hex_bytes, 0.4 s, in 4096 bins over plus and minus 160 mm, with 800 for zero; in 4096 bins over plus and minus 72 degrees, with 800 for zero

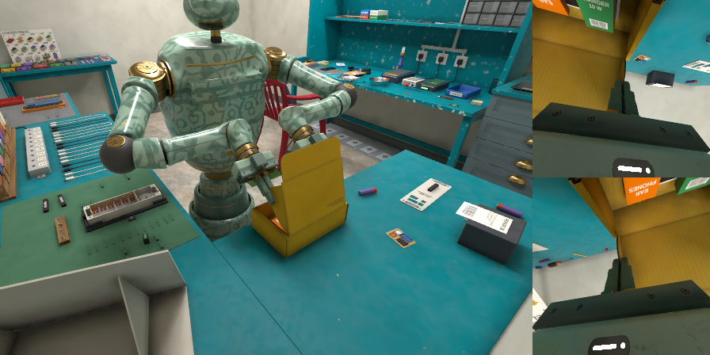R 14 434 594, 48 54 -69, 83 -1 56, 2. L 181 436 720, 50 53 -69, 81 0 59, 2. Base. Camera 578, 0 53 85, 100 1 0

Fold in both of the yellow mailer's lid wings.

97B7F47F880860D815FFF97D8037EE7F76177E6FFF800800800
